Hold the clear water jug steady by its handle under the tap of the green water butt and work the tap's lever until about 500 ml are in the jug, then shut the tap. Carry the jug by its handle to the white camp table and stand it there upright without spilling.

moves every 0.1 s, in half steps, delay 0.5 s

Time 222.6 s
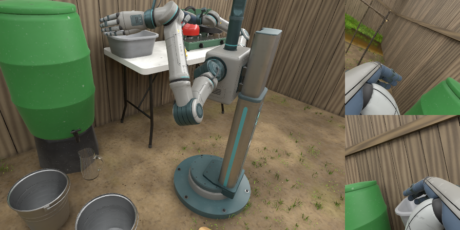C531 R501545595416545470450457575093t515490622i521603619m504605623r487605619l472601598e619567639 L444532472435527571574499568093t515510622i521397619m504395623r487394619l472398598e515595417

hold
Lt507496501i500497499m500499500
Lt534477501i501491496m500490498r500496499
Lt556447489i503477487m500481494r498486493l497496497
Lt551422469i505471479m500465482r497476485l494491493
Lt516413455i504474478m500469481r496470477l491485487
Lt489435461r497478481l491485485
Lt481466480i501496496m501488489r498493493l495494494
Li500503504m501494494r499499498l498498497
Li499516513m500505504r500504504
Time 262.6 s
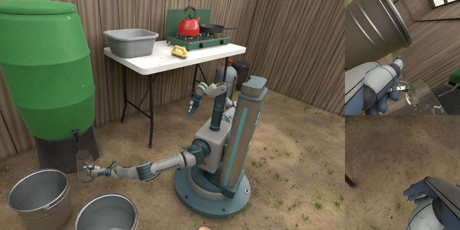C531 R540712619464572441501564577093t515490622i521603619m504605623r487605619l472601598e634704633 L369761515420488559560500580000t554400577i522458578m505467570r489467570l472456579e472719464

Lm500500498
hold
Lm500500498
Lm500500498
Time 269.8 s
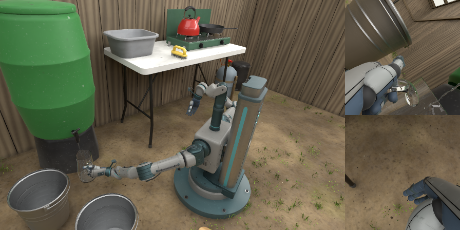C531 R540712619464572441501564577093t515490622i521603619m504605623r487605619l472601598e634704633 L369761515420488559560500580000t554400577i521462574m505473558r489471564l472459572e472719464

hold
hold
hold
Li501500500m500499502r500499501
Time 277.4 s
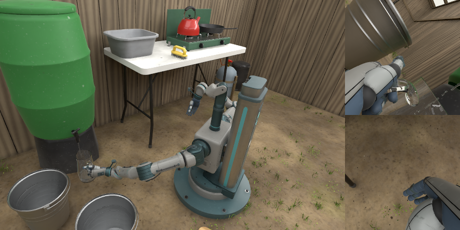C531 R540712619464572441501564577093t515490622i521603619m504605623r487605619l472601598e634704633 L369761515420488559560500580000t554400577i521462574m505472559r489471564l472459572e472719464

Li500500499
Li500499500m500499502r500499501
Li500500498m500500496r500500497
hold
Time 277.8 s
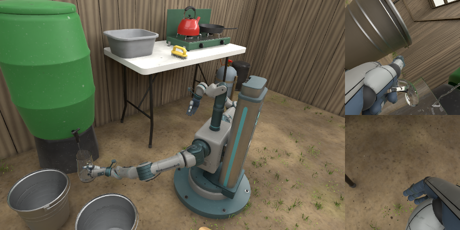C531 R540712619464572441501564577093t515490622i521603619m504605623r487605619l472601598e634704633 L369761515420488559560500580000t554400577i521463573m505473558r489472562l472459572e472719464

hold
hold
Li500499500m500499502r500499501
Li500500499m500499501
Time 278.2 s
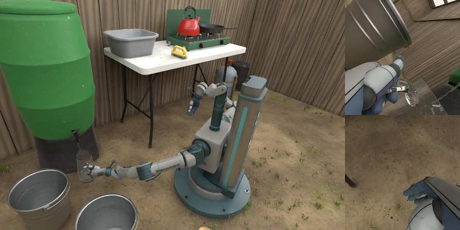C531 R540712619464572441501564577093t515490622i521603619m504605623r487605619l472601598e634704633 L369761515420488559560500580000t554400577i522462574m505472560r489471564l472459572e472719464

Lm500499501
Li500500499m500499501r500499501
Lt499500500i500500498m500500497r500500497
hold
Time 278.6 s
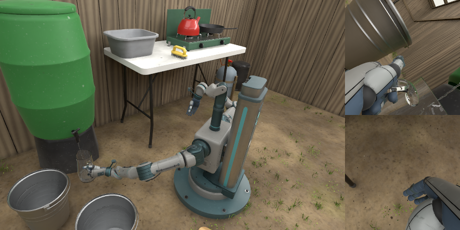C531 R540712619464572441501564577093t515490622i521603619m504605623r487605619l472601598e634704633 L369761515420488559560500580000t554400577i522463574m505473557r489472562l472459572e472719464

hold
hold
Li500499500m500499502r500499501
Lt501500500i500500499m500499501
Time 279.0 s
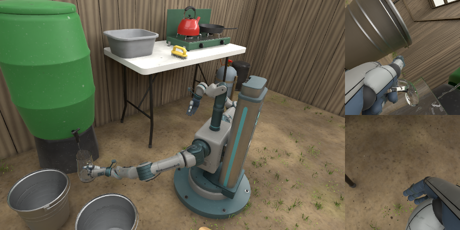C531 R540712619464572441501564577093t515490622i521603619m504605623r487605619l472601598e634704633 L369761515420488559560500580000t554400577i522462574m505472559r489471564l472459572e472719464

hold
Li500500499m500499501
Lt499499500i500501498m500500497r500500497
hold
